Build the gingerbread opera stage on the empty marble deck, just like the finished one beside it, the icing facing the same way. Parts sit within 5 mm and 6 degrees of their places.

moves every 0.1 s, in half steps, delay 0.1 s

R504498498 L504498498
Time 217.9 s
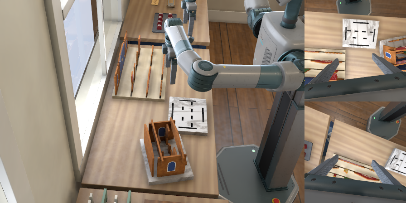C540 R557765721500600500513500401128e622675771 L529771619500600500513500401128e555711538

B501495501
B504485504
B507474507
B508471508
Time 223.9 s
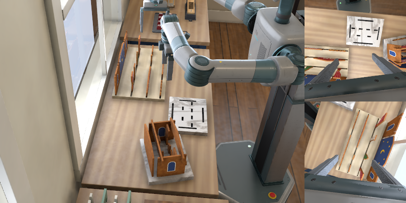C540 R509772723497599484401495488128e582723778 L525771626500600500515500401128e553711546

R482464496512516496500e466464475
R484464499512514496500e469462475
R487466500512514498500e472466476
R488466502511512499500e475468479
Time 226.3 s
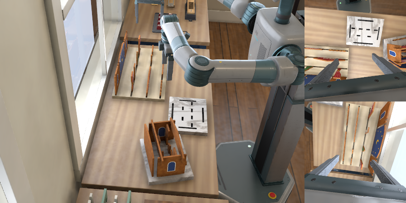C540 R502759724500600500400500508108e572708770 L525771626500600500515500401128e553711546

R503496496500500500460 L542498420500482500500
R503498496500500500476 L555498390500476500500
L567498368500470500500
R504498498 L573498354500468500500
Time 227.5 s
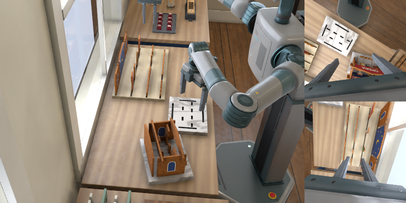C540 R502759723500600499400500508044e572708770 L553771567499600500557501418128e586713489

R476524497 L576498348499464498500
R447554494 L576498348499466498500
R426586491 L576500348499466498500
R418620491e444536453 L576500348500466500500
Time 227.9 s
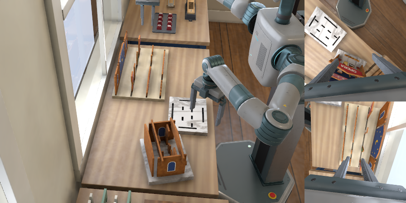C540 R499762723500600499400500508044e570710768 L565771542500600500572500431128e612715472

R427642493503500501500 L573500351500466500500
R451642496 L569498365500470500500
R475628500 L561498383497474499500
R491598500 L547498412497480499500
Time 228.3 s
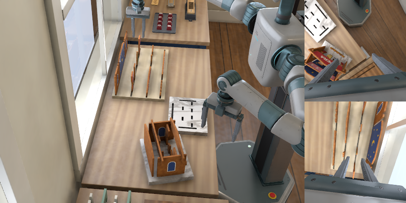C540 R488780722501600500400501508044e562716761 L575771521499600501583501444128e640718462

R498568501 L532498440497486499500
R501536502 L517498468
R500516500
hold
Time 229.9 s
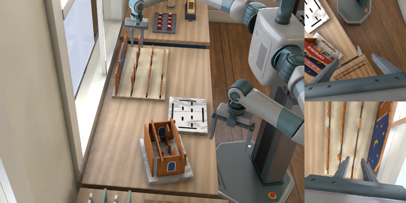C540 R485797722500600500400500508044e561722760 L583771505500600500589500454128e654720461

R503508501
R504520503
R504542503
R504562503
R503578501
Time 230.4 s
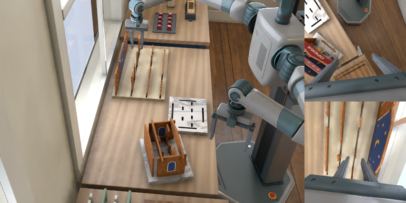C540 R485801722500600500400500508044e561724761 L583771505500600500589500454128e654720461

R503580501
R502566499
R502546499
R502526499
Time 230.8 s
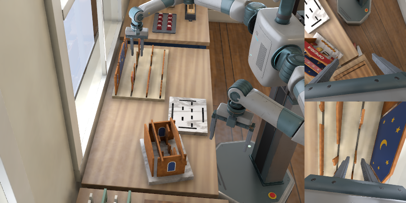C540 R486813722501600501400501508044e560729760 L583771506500600500589500454128e654720461

R503512501499502503460
R503504501498502501460
R503500501498500501460
R503498501500500500500
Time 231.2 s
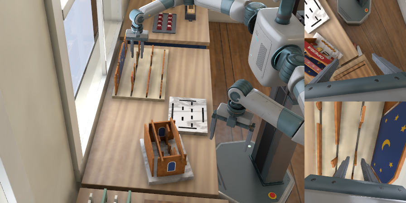C540 R486816722500600500400500508044e560731760 L583771505500600500589500454128e654720461

hold
hold
R502498499500500500485
hold
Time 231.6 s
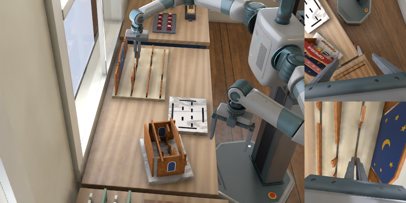C540 R486816722500600500400500508007e560731760 L583771505500600500589500454128e654720461

R502496499
R501488502
R501472502e500484500
R503446501e498472501
R504420498
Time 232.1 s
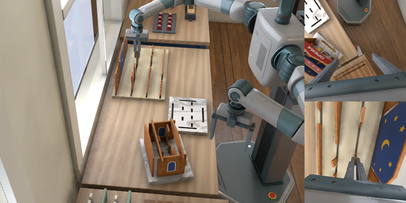C540 R485814722500600500400500508007e560730760 L583771506500600500589500454128e654720461

R509404486
R516404471
R530424446
R544448421
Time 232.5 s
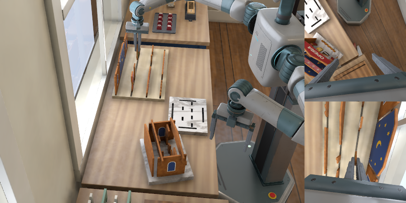C540 R486803721500600500400500508007e561724761 L583771506500600500589500454128e654720461

R557472393
R568486374
R573494363e472492467
R574498357
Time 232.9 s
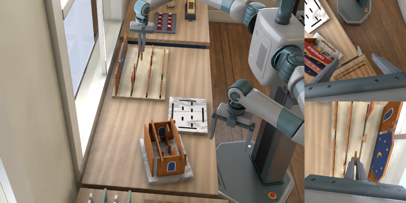C540 R494795705499600501400499508007e560721759 L583771506500600500589500454128e654720461

R576498356
R578500356
R578498356
R576500356e447494420
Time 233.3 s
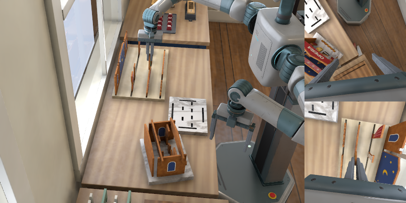C540 R506795682500600501400499508007e554720752 L583771505500600500589500454128e654720461

R576498356e446498413
R576498356e446498404
R576498356e445500391
R577500358e448500383
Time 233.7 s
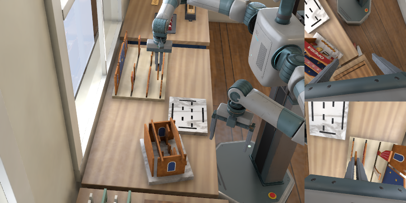C540 R516795661500600501400500508007e545720739 L583771505500600500589500454128e654720461

R577500358e452498378
R577498358 Le494500501
R576498356
R574500357
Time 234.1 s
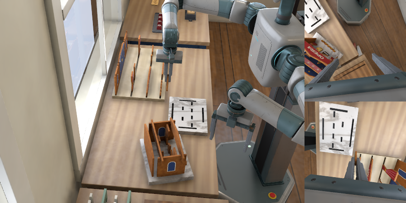C540 R529795635500600501400500508007e537719719 L583771505500600500589500454128e654720461

R573512363
R568528372
R559552393 L502498504
R548568414
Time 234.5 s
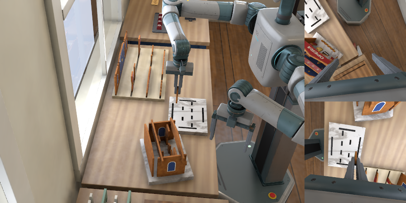C540 R539796615500600501400500508007e532720696 L583771505500600500589500454128e654720461

R532566445
R520552469
R510530488
hold
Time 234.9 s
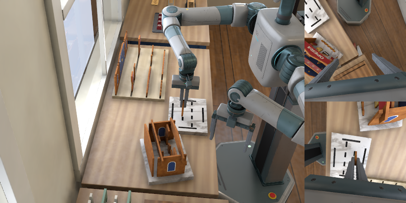C540 R547806601500600501400500508007e532728683 L583771505500600500589500454128e654720461

hold
hold
hold
R501500502
R504504503
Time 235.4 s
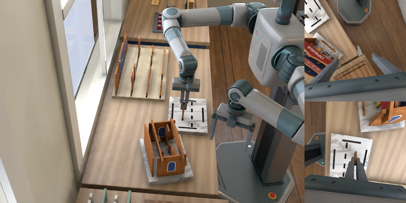C540 R547809600500600500400500508007e532729683 L583771505500600500589500454128e654720461

R505508504
R505510504
R504512503
R501512502
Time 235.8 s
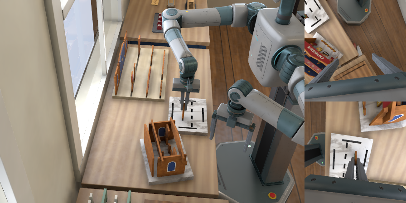C540 R548810600500600500400500508007e532730683 L583771505500600500589500454128e654720461

R501514502
R501514502501498502500
R501514502
R501512502
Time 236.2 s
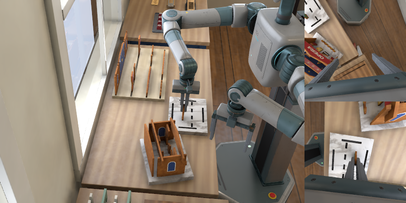C540 R548812600500600500400500508007e532732683 L583771505500600500589500454128e654720461

R502512504
R502512504
R502512504
hold
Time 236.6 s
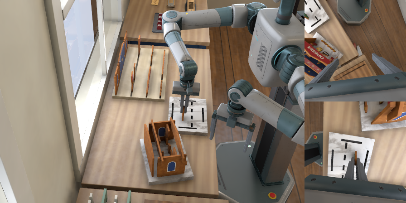C540 R548815600500600501400500507007e532733682 L583771505500600500589500454128e654720461

hold
hold
R501498502
hold
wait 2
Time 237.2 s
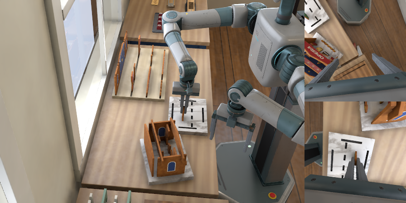C540 R548815600500600501400500507007e532733682 L583771505500600500589500454128e654720461

R501498502500500500510
R501498502500500500509
hold
hold
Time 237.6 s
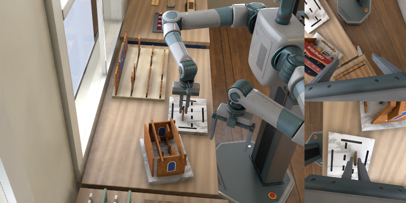C540 R548815600500600501400500507016e532733682 L583771505500600500589500454128e654720461

R504494503
R503486501
R503468501498500501528
R501444502
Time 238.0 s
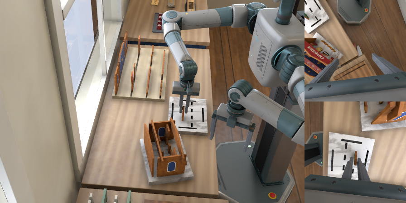C540 R548814600500600501400500507016e532733682 L583771505500600500589500454128e654720461

R502426504
R502424504
R497438511
R485460524
